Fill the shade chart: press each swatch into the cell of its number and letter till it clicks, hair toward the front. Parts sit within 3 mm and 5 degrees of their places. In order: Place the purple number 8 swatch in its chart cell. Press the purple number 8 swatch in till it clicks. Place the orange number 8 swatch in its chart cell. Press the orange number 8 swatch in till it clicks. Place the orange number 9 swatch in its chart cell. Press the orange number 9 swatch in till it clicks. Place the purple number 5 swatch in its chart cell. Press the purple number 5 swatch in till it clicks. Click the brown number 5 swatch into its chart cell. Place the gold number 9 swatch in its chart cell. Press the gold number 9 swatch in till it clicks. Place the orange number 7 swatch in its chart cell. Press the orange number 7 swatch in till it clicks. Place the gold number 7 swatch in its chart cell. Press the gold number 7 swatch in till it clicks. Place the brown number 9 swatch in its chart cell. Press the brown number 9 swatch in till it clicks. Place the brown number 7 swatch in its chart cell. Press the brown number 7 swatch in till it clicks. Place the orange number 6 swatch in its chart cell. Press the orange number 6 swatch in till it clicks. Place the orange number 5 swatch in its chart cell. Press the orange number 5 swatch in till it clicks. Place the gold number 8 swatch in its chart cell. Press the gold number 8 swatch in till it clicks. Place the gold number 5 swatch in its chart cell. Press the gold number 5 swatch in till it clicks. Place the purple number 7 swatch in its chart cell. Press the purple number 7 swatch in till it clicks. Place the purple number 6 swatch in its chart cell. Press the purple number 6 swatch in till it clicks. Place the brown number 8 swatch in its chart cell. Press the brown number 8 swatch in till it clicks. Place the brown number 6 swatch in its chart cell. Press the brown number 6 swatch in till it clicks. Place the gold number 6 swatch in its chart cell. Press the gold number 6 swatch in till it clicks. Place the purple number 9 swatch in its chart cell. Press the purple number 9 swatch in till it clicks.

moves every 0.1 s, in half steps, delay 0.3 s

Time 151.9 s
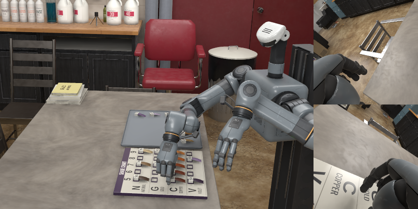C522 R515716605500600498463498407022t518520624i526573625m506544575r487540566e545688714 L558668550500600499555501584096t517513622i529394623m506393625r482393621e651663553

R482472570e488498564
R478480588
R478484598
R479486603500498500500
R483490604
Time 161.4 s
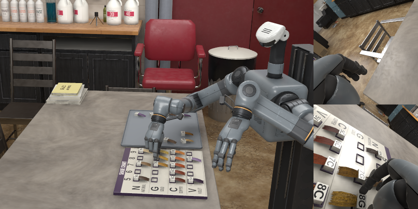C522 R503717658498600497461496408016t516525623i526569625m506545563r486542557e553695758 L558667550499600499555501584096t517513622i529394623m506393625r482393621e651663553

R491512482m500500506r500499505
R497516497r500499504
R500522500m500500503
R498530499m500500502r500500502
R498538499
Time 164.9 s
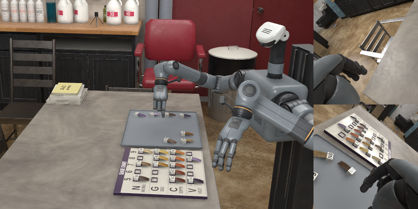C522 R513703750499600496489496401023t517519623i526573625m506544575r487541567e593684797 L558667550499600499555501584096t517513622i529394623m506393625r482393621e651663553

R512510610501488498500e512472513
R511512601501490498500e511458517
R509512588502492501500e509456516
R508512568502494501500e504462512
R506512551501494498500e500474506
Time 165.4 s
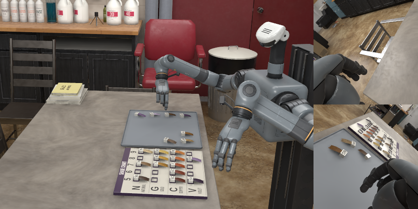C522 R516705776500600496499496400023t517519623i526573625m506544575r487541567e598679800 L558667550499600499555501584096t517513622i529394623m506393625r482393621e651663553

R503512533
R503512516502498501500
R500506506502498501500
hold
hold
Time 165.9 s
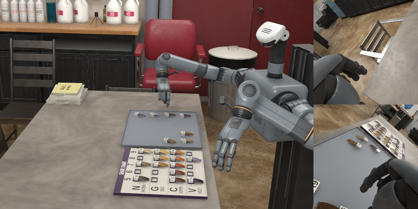C522 R518709791500600496504496400023t517519623i526573625m506544575r487541567e598673802 L558667550499600499555501584096t517513622i529394623m506393625r482393621e651663553

hold
R506522496500504500500
R511542493500506500500
R510548497
R503542499
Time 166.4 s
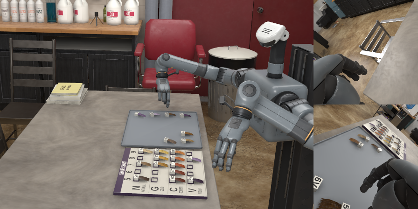C522 R518711791500600497504497400023t517519623i526573625m506544575r487541567e599674802 L558667550499600499555501584096t517513622i529394623m506393625r482393621e651663553

R500536500
R500526500t500503500i500498500
R500516500t500508500i499493500
R500510500t500512500i499489500
R500506500t500511500i499489500
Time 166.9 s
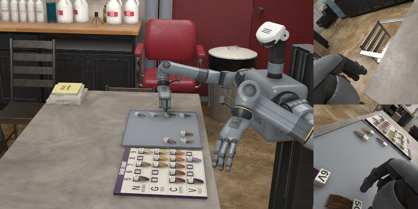C522 R519721790500600496502496400023t517519623i526573625m506544575r487541567e600679801 L558667550499600499555501584096t517513622i529394623m506393625r482393621e651663553

Rt500501500i500498500
Rt501504498i500495498m500500498r500500498
Rt501509497i499491497m500500497r500500497
Rt501510497i499491497
Rt501511498i499490497m500500497r500500497
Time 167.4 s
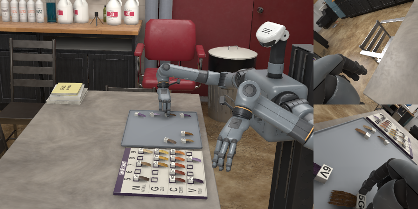C522 R519723790500600497502497400012t517527624i525566625m506544575r487541567e600679801 L558667550499600499555501584096t517513622i529394623m506393625r482393621e651663553

R501498498m500500497r500500497
R500486494m500500497
R499472485i499490497m500500497r500500497
R496464463
R494462439500502500500t503511497m500500497r500500497
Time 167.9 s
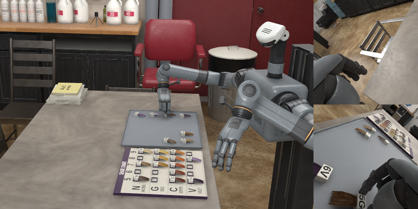C522 R519722790500600496502496400010t516528623i525565625m506544570r487541562e601679801 L558667550499600499555501584096t517513622i529394623m506393625r482393621e651663553

R494464415e499492502
R493470400498502499500m500500497r500501498e493490502
R491476393498504499500
R489478392
R491482393498504499500i499489497m500501498r500501499
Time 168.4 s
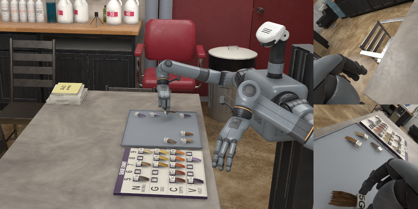C522 R518713775500600497501497400010t516528623i525565625m506544566r487541558e600677801 L558667550499600499555501584096t517513622i529394623m506393625r482393621e651662553

R491486391498506499500
R490488390499508502500
R490490390499508502500
R490490390497508501500e454494486
R490492390497508501500
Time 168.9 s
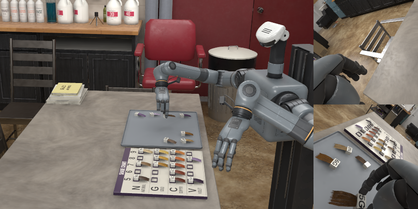C522 R514708742500600497496497400010t516529623i525565625m506545563r486542557e592676800 L558667550499600499555501584096t517513622i529394623m506393625r482393621e651663553

R489494392499508502500
R488494390499508502500
R488496390497508501500
R490496390498508499500
R490496390500508500500
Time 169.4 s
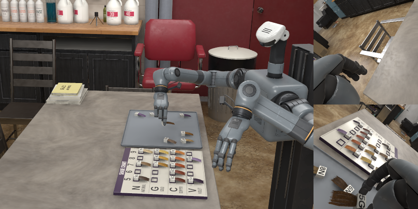C522 R511706713500600497489497401010t516529623i525565625m506545563r486542557e577677794 L558667550499600499555501584096t517513622i529394623m506393625r482393621e651662553

R488498390499508502500
R488500390499510502500
R488500388499510502500
R488500388499508502500
R488502390499508502500
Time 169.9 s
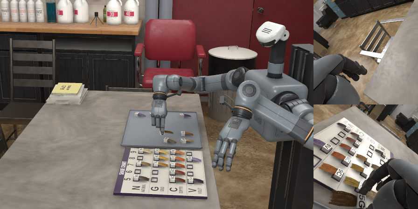C522 R508705686500600497482497402010t516529623i525565625m506545563r486542557e560682778 L558667550499600499555501584096t517513622i529394623m506393625r482393621e651662553

R488504390499508502500
R488504390499508502500
R488504390499508502500
R488506390499506502500
R488508390499506504500
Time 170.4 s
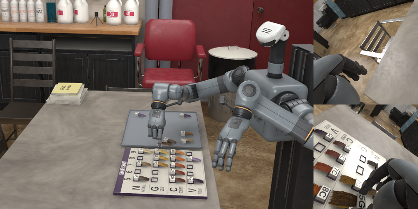C522 R505706656500600497475497403010t516529623i525565625m506545563r486542557e546685755 L558667550499600499555501584096t517513622i529394623m506393625r482393621e651662553

R487510392499506504500
R488512401499506502500
R490512414499506502500
R491514433
R494512451499504502500
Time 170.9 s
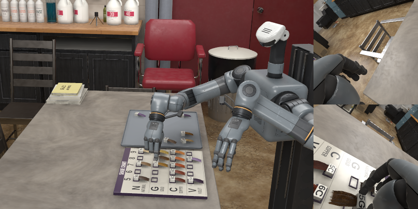C522 R502708627500600497469497405010t516529623i525565625m506545563r486542557e540683730 L558667550500600499555501584096t517513622i529394623m506393625r482393621e651662553

R495512471
R496510486
R498506493
hold
hold
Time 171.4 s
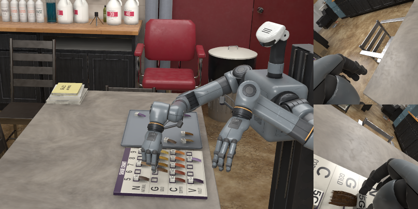C522 R500711612499600497466497406010t516529623i525565625m506545563r486542557e541682718 L558667550499600499555501584096t517513622i529394623m506393625r482393621e651662553

hold
R501518504499506502500
R502536507500510500500
R502538505
R502528501500502500500
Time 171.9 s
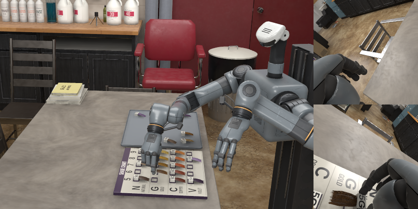C522 R500713612498600497464497407010t516529623i525565625m506545563r486542557e541683719 L558667550499600499555501584096t517513622i529394623m506393625r482393621e651662553

R500518500
R500512500t502508498i499492497
R500508500t501503499i500498499
Rt501500500i500501500
R500502500t500499500i500502500
